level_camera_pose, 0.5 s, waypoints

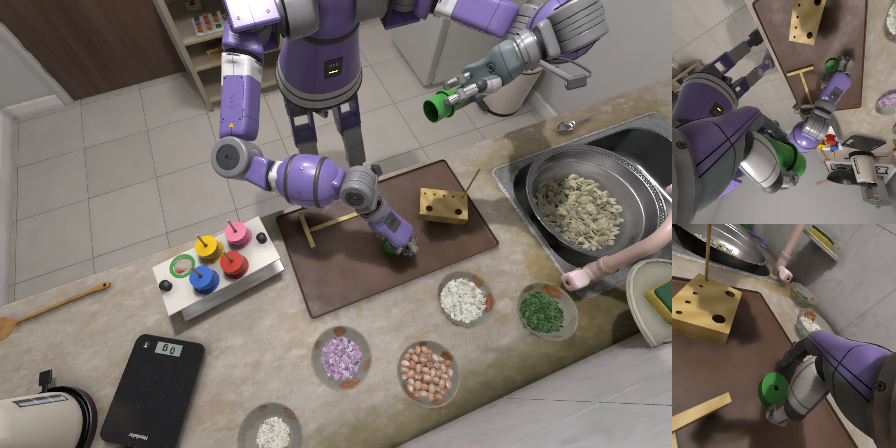R 133 816 346, 0 100 0, 85 0 -53, 63, tips 15 8 124, 23 86 125, 6 85 125, -10 40 66. L 181 456 453, -87 4 -48, 21 -86 -46, 33, tips 16 -22 124, 24 -71 125, 7 -70 125, -10 -43 56. Base. Camera 855, -2 90 44, 100 2 0
R533704336500600500585500447063t500500500i500500500m500500500r500500500 L545614363413504452521414454033t500500500i500500500m500500500r500500500 B500500500

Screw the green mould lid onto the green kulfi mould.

R533709337501600500584499446045t500509500i500490500m500490500 L545614363412504452521414454018t503470490i497515496m499515495r500501501
